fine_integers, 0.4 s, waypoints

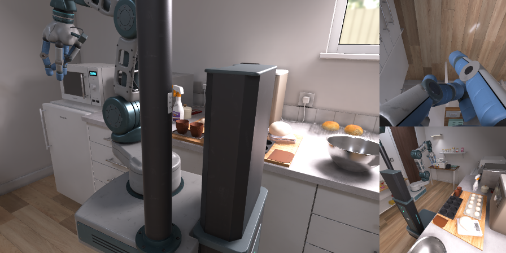R 488 -70 1202, 27 -1 -96, 72 67 19, 0, tips 0 24 143, 25 0 168, 0 35 166, -25 0 167. Base. Camera -275 475 1281, 42 -85 -31, -89 -45 2
48754,-7041,120186,11785,26305,1431,0,0,2442,14340,2496,0,16750,0,3456,16649,-2498,0,16749,0,0,0

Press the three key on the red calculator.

48695,-7046,120215,11779,26292,1440,0,0,2672,14143,2535,0,16780,0,3187,16583,-2537,0,16779,510,-6,-287
